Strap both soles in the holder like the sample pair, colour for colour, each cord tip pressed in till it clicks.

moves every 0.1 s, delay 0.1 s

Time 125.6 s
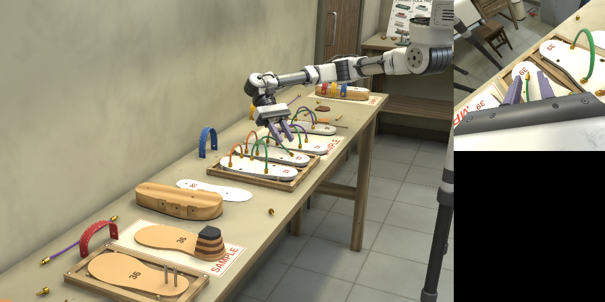C521 R546646636540557428413498450032e604605718

R503507497
hold
hold
hold
R500501500502502500492
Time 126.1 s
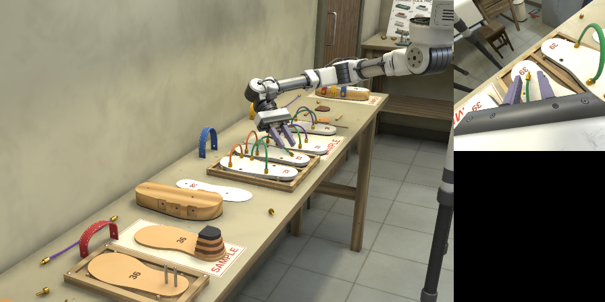C521 R547648635541556428414498449032e604608717

R501503500503505501500
R502504500505508502500
R503505499507510503500
R504505499507511502500
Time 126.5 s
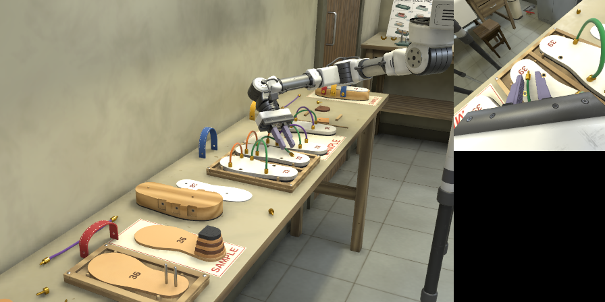C521 R547649635535560428411499455024e607607719

R504505499507511502500
R502504499506509502500
R502503500504506501500
R501502500
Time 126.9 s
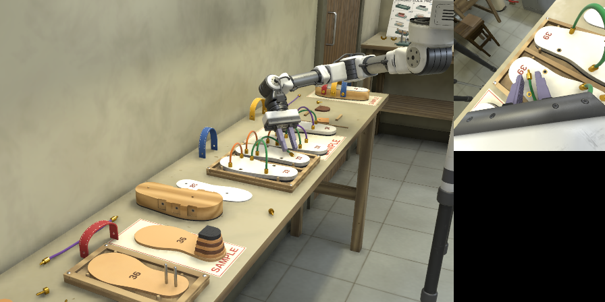C521 R548651635522568431405500469024e612605723

hold
hold
hold
R500501500
R501503499
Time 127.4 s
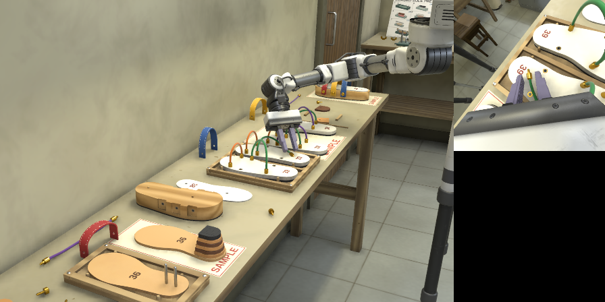C521 R549652635521569431404500472024e613604723

R501504499
R501504499
R501505499
R501505499
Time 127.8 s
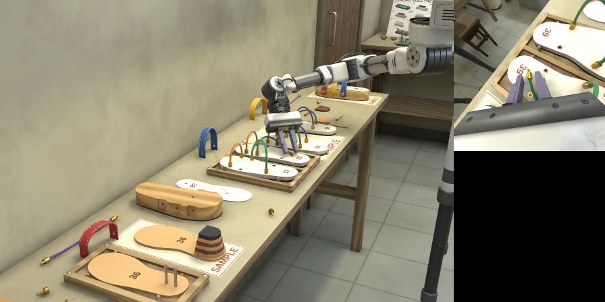C521 R549653634521569431404500472024e613605723

R501504499
R500500500
hold
hold
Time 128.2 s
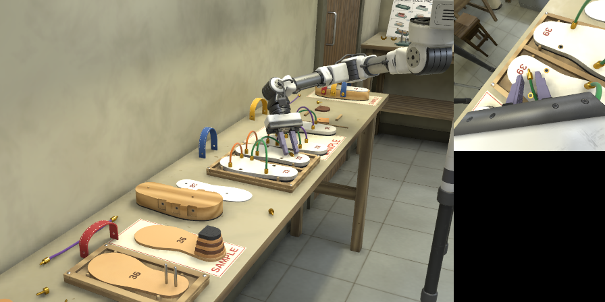C521 R549654634521569431404500472024e614606723

hold
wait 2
R500500500501501500476
hold
hold
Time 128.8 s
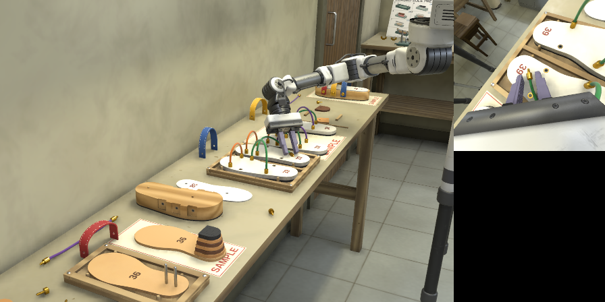C521 R549654634520570432404501472024e613605723

hold
hold
R500501500
hold
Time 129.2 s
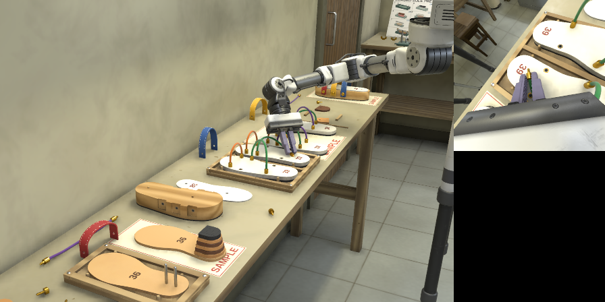C521 R549654634520570431404500472011e614605723

hold
R500497500502499501500
R500494500504499502500
R500490500508497503500
R499489502512496504500
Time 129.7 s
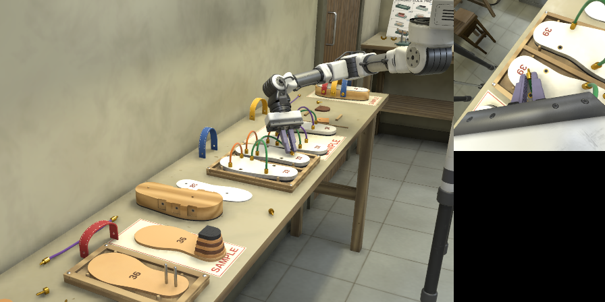C521 R549652634520573435404500471011e613603723

R499487503517494506500
R499486504521493507500
R498488505525492509500
R498490506527491512500
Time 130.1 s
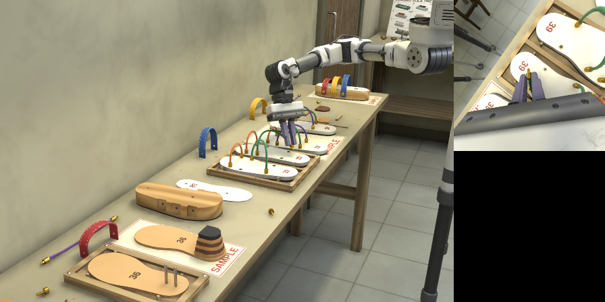C521 R549646636517590459407500462011e605588723

R499493506527491513500
R500494507527491514500
R500496507526490515500
R500497507526490516500
